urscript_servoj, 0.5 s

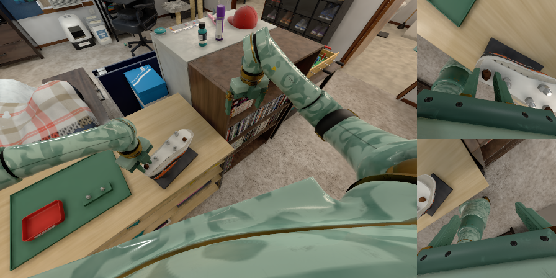R joints 46 38 -34 105 164 164 147, 441 -269 314, 0 0 -100, 0 -100 0, 110. L joints 70 34 -97 102 95 -90 145, 394 138 172, 0 0 -100, 72 -69 0, 28. Torso joints 505. Base. Camera 91 -22 711, 53 -17 -83, -31 -95 0
servoj([0.8000, 0.6618, -0.5852, 1.8257, 2.8680, 2.8599, 2.5592]) # right
rq_move(0) # right
servoj([1.2218, 0.5965, -1.6972, 1.7874, 1.6494, -1.5707, 2.5304]) # left
rq_move(190) # left
set_torso([0.505])
set_base([0.000, 0.000, 0.0000])

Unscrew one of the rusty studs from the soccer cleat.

servoj([1.2003, 0.5977, -1.6690, 1.7874, 1.6489, -1.5989, 1.4600]) # left
